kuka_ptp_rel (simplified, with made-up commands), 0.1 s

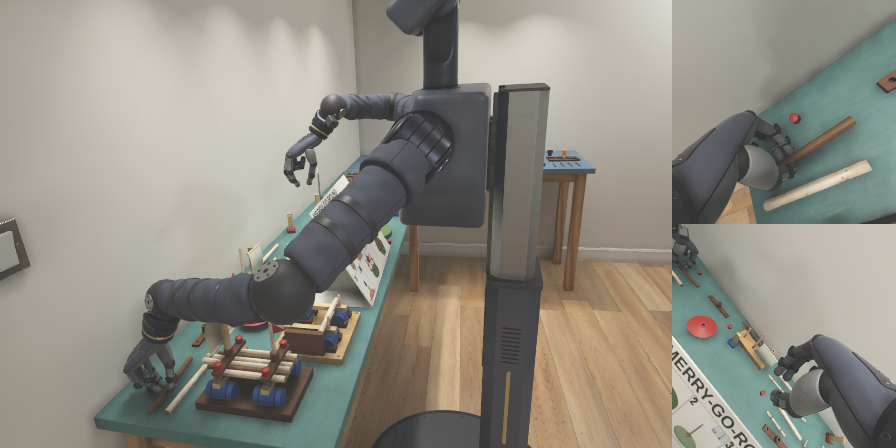R joints 92 59 -83 132 68 -71 51, 451 -150 313, 0 0 -100, 90 43 0, 18, tips 14 30 125, 24 63 125, 7 63 125, -10 40 66, -21 39 60. L joints 41 54 -57 77 52 -55 32, 564 397 17, -22 -3 -97, -96 -14 23, 9, tips 15 -35 124, 24 -59 125, 6 -59 125, -10 -40 65, -21 -39 59. Torso joints 726. Base. Camera -66 1000 620, 33 -88 -33, -94 -32 -7

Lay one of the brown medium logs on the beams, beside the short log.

R: GRIP(18.2)
L: PTP_REL {A1 0.36, A2 0.02, A3 0.05, A4 -1.55, A5 1.99, A6 0.92, A7 -3.99}
L: GRIP(0.0)
L: SET_ring({ring_x 0.0, ring_y 0.1, ring_z -1.0})
